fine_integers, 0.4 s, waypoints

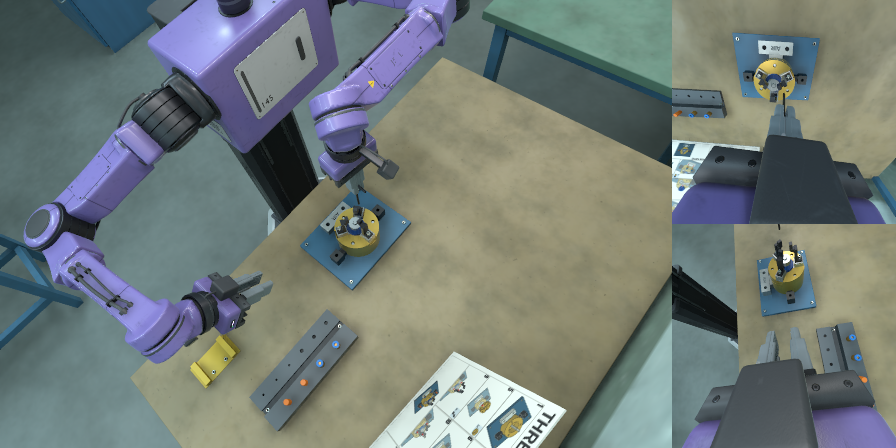R 384 -354 192, 0 71 -71, 100 0 0, 20. L 404 -92 229, 0 0 -100, 14 99 0, 3. Base. Camera 715 -342 898, -38 22 -90, 74 66 -15
38368,-35363,19192,-17583,-17592,-7335,2021,40363,-9150,22874,2187,31317,63,318,0,0,0

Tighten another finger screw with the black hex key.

38364,-35370,19209,-17590,-17606,-7361,2021,41822,-10059,22964,-12982,28574,60,28,-7,2,-1
